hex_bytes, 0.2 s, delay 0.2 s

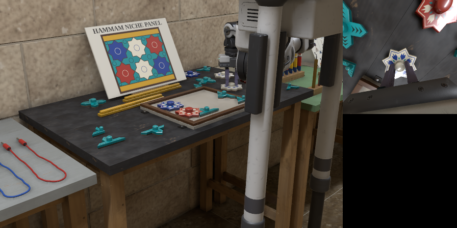R 248 475 1684, 0 100 0, 100 0 2, 27. Base. Camera 504, -1 34 94, 100 2 0

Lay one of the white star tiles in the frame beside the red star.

6867586F8801803884C7C800800800
